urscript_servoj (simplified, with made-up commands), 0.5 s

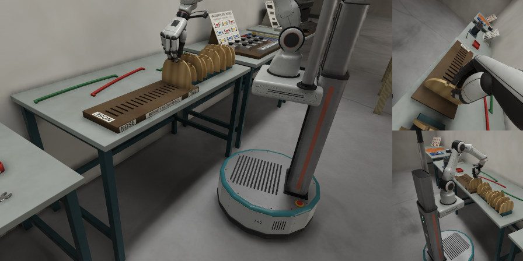R joints -5 21 102 -122 -62 100, 597 167 983, 0 -5 -100, 22 97 -5, 12, tips 21 49 177, 34 83 178, 9 83 178, -14 57 88, -30 56 82. Torso joints 537. Base. Camera 26 1444 1381, 28 -81 -51, -93 -36 6
servoj([-0.0852, 0.3725, 1.7744, -2.1227, -1.0875, 1.7397])
rq_move(232)
set_thumb([0.021, 0.049, 0.177])
set_index([0.034, 0.083, 0.178])
set_middle([0.009, 0.083, 0.178])
set_ring([-0.014, 0.057, 0.088])
set_little([-0.030, 0.056, 0.082])
set_torso([0.537])
set_base([0.000, 0.000, 0.0000])

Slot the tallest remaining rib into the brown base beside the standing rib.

servoj([-0.0530, 0.3245, 1.7622, -2.1277, -1.1669, 1.7856])
rq_move(220)
set_thumb([0.022, 0.046, 0.176])
set_index([0.034, 0.087, 0.178])
set_middle([0.009, 0.086, 0.177])
set_ring([-0.014, 0.057, 0.094])
set_little([-0.030, 0.055, 0.085])
set_base([0.000, 0.000, -0.0001])
